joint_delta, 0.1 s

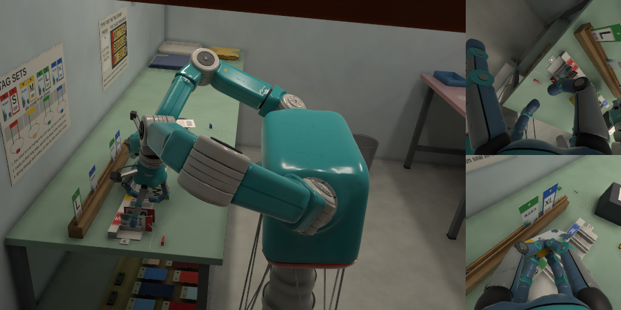R joints 115 37 -107 99 -107 95 82, 552 -197 126, 50 -59 -63, -85 -20 -48, 0, tips 0 -6 123, 7 0 123, 0 7 123, -7 0 123. L joints 127 68 -103 118 -67 62 67, 434 166 185, 20 -17 -96, 98 -1 20, 22, tips 0 18 111, 96 0 109, 0 -18 111, -92 0 112. Torso joints 313. Base. Camera 224 1045 788, 0 -89 -46, -100 -4 8

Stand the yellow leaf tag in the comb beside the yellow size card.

R514486497547482468354500t500512493i482500489m500484490r517500489 L500500500500500500500501t500501500i499500500m500500500r496500496 B500500500
